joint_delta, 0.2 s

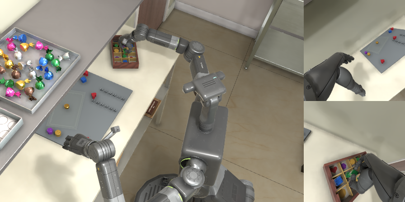R joints 96 74 -78 80 67 -73 40, 545 -559 79, -4 3 -100, 84 -53 -5, 7, tips 18 31 106, 18 62 108, 6 44 67, -10 42 59, -22 41 54. L joints 99 58 -49 105 88 -88 30, 495 238 267, 6 -17 -98, -94 33 -11, 96, tips 15 12 123, 21 -106 124, 4 -106 125, -13 -107 122, -28 -104 102. Torso joints 206. Base. Camera 217 907 1495, 5 -63 -77, -96 -24 13

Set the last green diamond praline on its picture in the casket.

R485532517442587553308497t500501499i500497499m500500500r500499501l500500500 B500500500
